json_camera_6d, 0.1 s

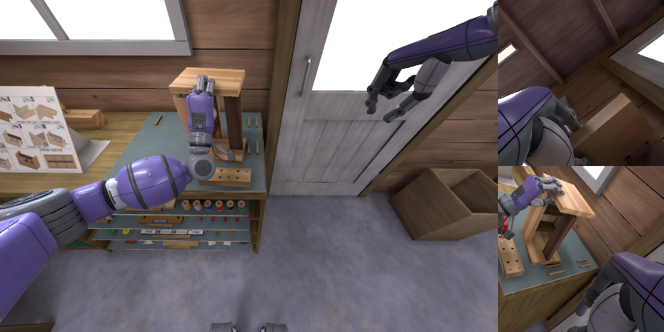R 246 -102 307, 0 65 76, -57 -62 54, 7, tips 15 31 125, 15 62 125, 6 44 75, -10 40 66. L -107 -217 462, 2 -83 55, -4 55 83, 12, tips 13 -33 124, 22 -60 125, 4 -59 125, -11 -43 56. Base. Head 1 49. Camera 501, 0 -66 -75
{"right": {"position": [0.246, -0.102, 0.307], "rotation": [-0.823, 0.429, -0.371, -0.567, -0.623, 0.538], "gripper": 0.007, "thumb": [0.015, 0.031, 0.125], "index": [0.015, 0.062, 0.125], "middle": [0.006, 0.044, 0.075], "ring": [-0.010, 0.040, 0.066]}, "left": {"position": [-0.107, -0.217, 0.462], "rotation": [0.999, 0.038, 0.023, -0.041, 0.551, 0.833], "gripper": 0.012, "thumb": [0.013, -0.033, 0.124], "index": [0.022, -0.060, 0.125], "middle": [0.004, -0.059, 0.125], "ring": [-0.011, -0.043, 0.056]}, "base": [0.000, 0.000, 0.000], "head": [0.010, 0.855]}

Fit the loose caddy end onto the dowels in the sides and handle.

{"right": {"position": [0.246, -0.102, 0.307], "rotation": [-0.825, 0.428, -0.370, -0.566, -0.625, 0.538], "gripper": 0.007, "thumb": [0.015, 0.031, 0.125], "index": [0.015, 0.063, 0.126], "middle": [0.006, 0.044, 0.074], "ring": [-0.010, 0.040, 0.066]}, "left": {"position": [-0.107, -0.214, 0.465], "rotation": [0.999, 0.039, 0.024, -0.041, 0.549, 0.835], "gripper": 0.000, "thumb": [0.016, -0.069, 0.107], "index": [0.021, -0.045, 0.119], "middle": [0.005, -0.040, 0.114], "ring": [-0.011, -0.043, 0.056]}, "base": [0.000, 0.000, 0.000], "head": [0.010, 0.855]}
